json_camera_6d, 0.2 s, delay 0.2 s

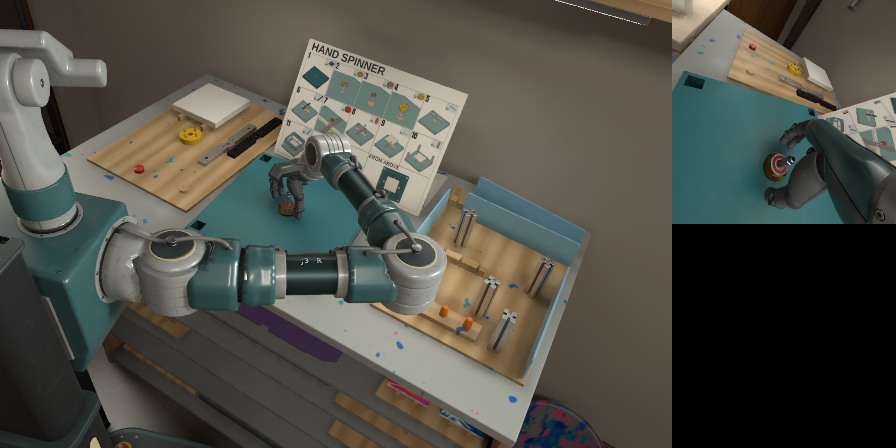R -107 -48 1207, -11 74 66, -56 -60 57, 68, tips 15 5 124, 24 88 126, 6 89 125, -10 40 66, -22 39 58. Base. Camera 1708, 9 -72 -68
{"arm": {"position": [-0.107, -0.048, 1.207], "rotation": [-0.820, 0.309, -0.482, -0.562, -0.595, 0.574], "gripper": 0.068, "thumb": [0.015, 0.005, 0.124], "index": [0.024, 0.088, 0.126], "middle": [0.006, 0.089, 0.125], "ring": [-0.010, 0.040, 0.066], "little": [-0.022, 0.039, 0.058]}, "base": [0.000, 0.000, 0.000]}

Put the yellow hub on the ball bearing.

{"arm": {"position": [-0.109, -0.085, 1.178], "rotation": [-0.818, 0.311, -0.484, -0.565, -0.595, 0.572], "gripper": 0.069, "thumb": [0.015, 0.004, 0.125], "index": [0.024, 0.088, 0.126], "middle": [0.006, 0.089, 0.125], "ring": [-0.010, 0.041, 0.065], "little": [-0.021, 0.039, 0.059]}, "base": [0.000, 0.000, 0.000]}
